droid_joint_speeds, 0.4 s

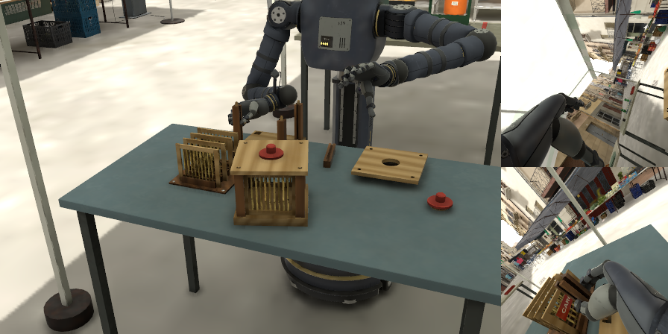R joints 11 22 -48 118 -53 -92 155, 521 -181 129, 96 8 -26, 8 -100 -4, 19, tips 15 28 125, 24 61 126, 6 63 125, -10 43 56, -22 42 51. L joints 84 62 -91 101 -27 -33 78, 712 300 332, 90 20 -40, -44 52 -73, 96, tips 15 12 123, 21 -106 124, 4 -106 125, -13 -107 122, -28 -104 102. Torso joints 694. Base. Camera 1951 722 783, -77 -46 -44, -50 87 -5

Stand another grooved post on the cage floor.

[0.00, 0.00, -0.01, -0.02, -0.01, 0.01, 0.02, 0.95, 0.000, 0.000, 0.000, 0.000, 0.000, 0.000, 0.000, 0.000, 0.000, 0.000, 0.000, 0.000, 0.000, 0.000, 0.000, 0.00, 0.00, 0.00, 0.00, 0.00, 0.00, 0.00, 0.00, 0.000, 0.000, 0.000, 0.000, 0.000, 0.000, 0.000, 0.000, 0.000, 0.000, 0.000, 0.000, 0.000, 0.000, 0.000, 0.000, 0.000, 0.000, 0.000]
